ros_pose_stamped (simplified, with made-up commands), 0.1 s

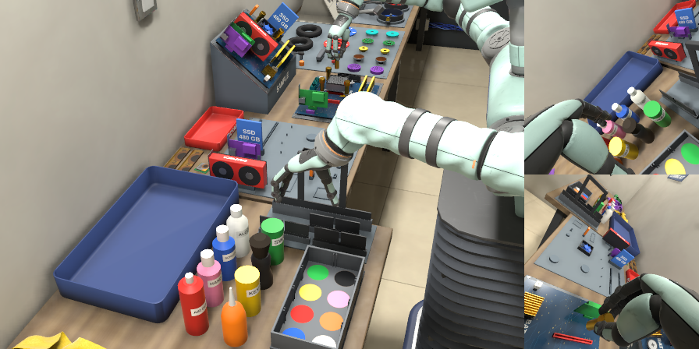R 550 -348 162, 0 1 -100, 43 90 1, 9, tips 14 26 104, 20 46 104, 5 50 106. L 424 407 234, -6 0 -100, -100 0 6, 81, tips 13 10 103, 18 -89 104, 3 -90 105. Base. Camera 216 1151 841, 30 -76 -58, -94 -34 -4
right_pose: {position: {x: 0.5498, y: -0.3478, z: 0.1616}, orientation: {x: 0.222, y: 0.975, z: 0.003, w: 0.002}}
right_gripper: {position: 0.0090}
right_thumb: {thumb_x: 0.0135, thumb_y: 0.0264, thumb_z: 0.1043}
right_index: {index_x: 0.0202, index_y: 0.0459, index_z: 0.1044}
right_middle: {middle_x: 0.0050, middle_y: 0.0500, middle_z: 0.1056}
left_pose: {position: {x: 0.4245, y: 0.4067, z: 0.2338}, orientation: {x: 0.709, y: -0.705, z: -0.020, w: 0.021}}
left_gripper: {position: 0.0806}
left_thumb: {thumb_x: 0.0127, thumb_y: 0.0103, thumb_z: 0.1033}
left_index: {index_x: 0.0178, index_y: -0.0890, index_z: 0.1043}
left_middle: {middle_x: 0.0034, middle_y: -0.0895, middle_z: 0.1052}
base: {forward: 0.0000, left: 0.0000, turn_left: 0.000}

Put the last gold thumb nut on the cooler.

right_pose: {position: {x: 0.5379, y: -0.4011, z: 0.1698}, orientation: {x: 0.216, y: 0.976, z: 0.000, w: -0.001}}
right_gripper: {position: 0.0000}
right_thumb: {thumb_x: 0.0143, thumb_y: 0.0415, thumb_z: 0.0993}
right_index: {index_x: 0.0192, index_y: 0.0419, index_z: 0.1034}
right_middle: {middle_x: 0.0046, middle_y: 0.0409, middle_z: 0.1014}
left_pose: {position: {x: 0.4244, y: 0.4067, z: 0.2338}, orientation: {x: 0.709, y: -0.705, z: -0.021, w: 0.021}}
base: {forward: 0.0000, left: -0.0001, turn_left: 0.000}
